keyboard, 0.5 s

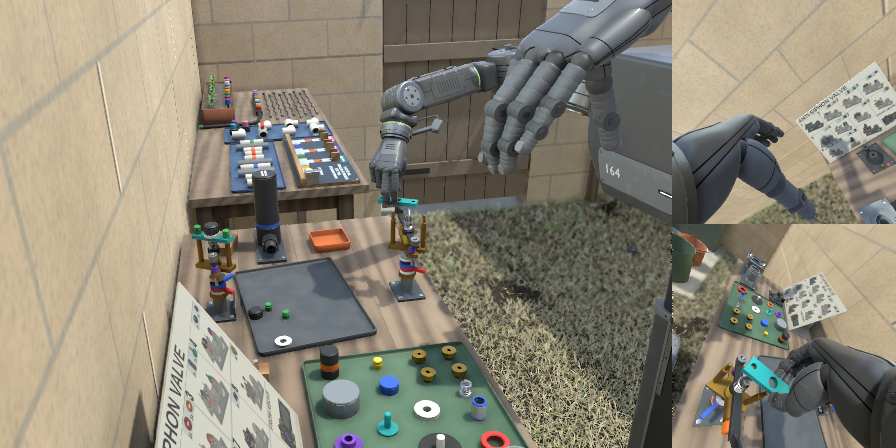R 104 456 1156, -1 100 0, -36 0 -93, 17, tips 12 24 104, 20 54 106, 5 54 105, -9 35 47, -18 35 42. L 154 132 430, 0 100 0, 96 0 29, 81, tips 13 10 103, 18 -89 104, 3 -90 105, -11 -90 102, -24 -88 86. Base. Camera 1522, -1 40 91, 100 3 0

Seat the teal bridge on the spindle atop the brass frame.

R> d6 f2 s2 l1 x14
